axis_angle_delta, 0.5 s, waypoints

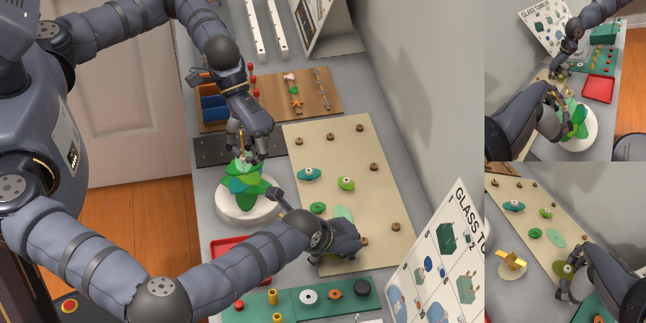R 605 -162 826, -9 15 -98, 87 50 0, 19, tips 16 23 107, 17 70 108, 6 45 63, -10 43 56, -22 41 51. L 454 -3 947, -23 -25 -94, -74 68 0, 4, tips 18 -33 106, 18 -60 107, 7 -44 70, -10 -41 62, -21 -40 56. Camera 459 -1107 2012, -1 72 -69, 99 -7 -8

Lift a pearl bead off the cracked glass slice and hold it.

right gripper: 2.4; thumb: 0.0 -0.4 0.0; index: 0.0 0.4 0.0; middle: 0.0 0.0 0.0; ring: 0.0 -0.1 0.0; little: 0.1 -0.1 0.0
left position: 0.0 0.0 -0.1; gripper: 0.1; thumb: 0.0 -0.1 0.0; index: 0.0 0.3 -0.1; middle: 0.0 0.0 -0.3; ring: 0.0 -0.1 -0.3; little: 0.0 -0.1 -0.2
